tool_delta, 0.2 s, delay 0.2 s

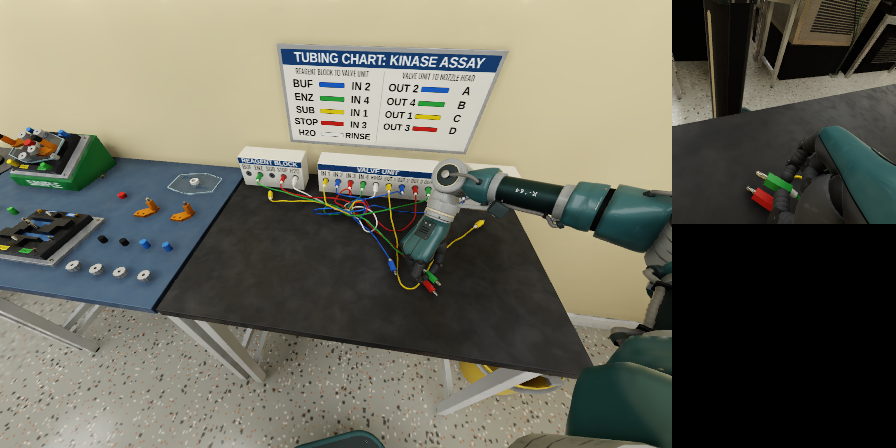R 205 488 301, 22 95 -22, -82 6 -57, 1, tips 19 35 107, 19 57 108, 6 45 62, -10 43 56, -22 42 50. Base. Head -12 46. Camera 528, 0 72 69, 100 0 0

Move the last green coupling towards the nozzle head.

R458445504501495473499t503512494i503488492m500499499r499500499l500500500
